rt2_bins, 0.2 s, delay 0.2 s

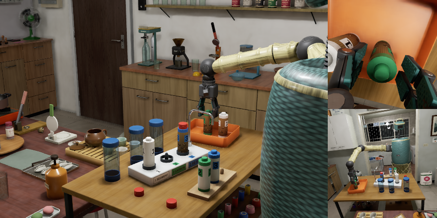R 900 -432 1002, 0 0 -100, 95 30 0, 61. Base. Camera -454 936 1616, 74 -60 -29, -63 -78 -1

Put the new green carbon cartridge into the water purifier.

0 120 137 158 128 128 128 116 128 128 128
